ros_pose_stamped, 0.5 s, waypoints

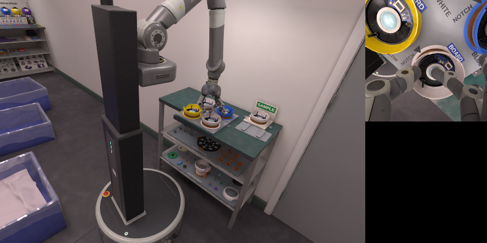R 419 -79 93, 0 0 -100, 85 -52 0, 16, tips 0 -21 176, 30 97 176, 0 19 178, -30 97 175. Base. Camera -406 -824 674, 55 65 -53, 79 -60 9
pose: {position: {x: 0.4186, y: -0.0787, z: 0.0930}, orientation: {x: -0.873, y: -0.488, z: 0.000, w: 0.002}}
gripper: {position: 0.0164}
thumb: {thumb_x: 0.0000, thumb_y: -0.0208, thumb_z: 0.1761}
index: {index_x: 0.0303, index_y: 0.0969, index_z: 0.1757}
middle: {middle_x: 0.0000, middle_y: 0.0189, middle_z: 0.1777}
ring: {ring_x: -0.0303, ring_y: 0.0972, ring_z: 0.1752}
base: {forward: 0.0000, left: 0.0000, turn_left: 0.000}

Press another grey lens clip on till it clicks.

pose: {position: {x: 0.4265, y: -0.1158, z: 0.0870}, orientation: {x: -0.992, y: -0.128, z: -0.001, w: -0.001}}
gripper: {position: 0.0162}
thumb: {thumb_x: 0.0000, thumb_y: -0.0207, thumb_z: 0.1761}
index: {index_x: 0.0303, index_y: 0.0968, index_z: 0.1757}
middle: {middle_x: 0.0000, middle_y: 0.0193, middle_z: 0.1775}
ring: {ring_x: -0.0303, ring_y: 0.0963, ring_z: 0.1754}
base: {forward: 0.0001, left: 0.0000, turn_left: 0.000}
